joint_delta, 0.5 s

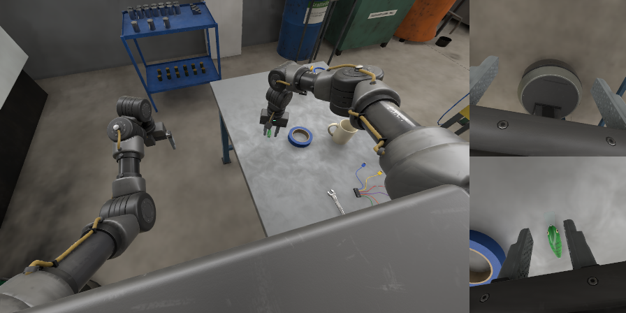R joints 75 26 -98 52 -70 -2 144, 615 -322 61, 0 -1 -100, 45 89 -1, 38. L joints 37 -9 1 73 -22 -112 25, 613 162 116, 0 0 -100, 0 -100 0, 110. Torso joints 900. Base. Camera 118 -18 723, 53 -14 -84, -26 -97 0

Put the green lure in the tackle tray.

R457472493437544504471487 L499499499502500499501500 B500500500
